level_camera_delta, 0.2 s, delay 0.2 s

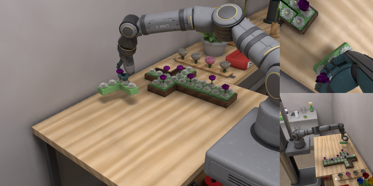R -80 528 1099, -51 60 62, 38 80 -46, 17, tips 13 24 104, 18 53 105, 4 53 105. Base. Camera 647, -1 49 87, 100 1 0

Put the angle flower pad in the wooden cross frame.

R521498459501439502485t500507499i500496499m500498499 B500500500
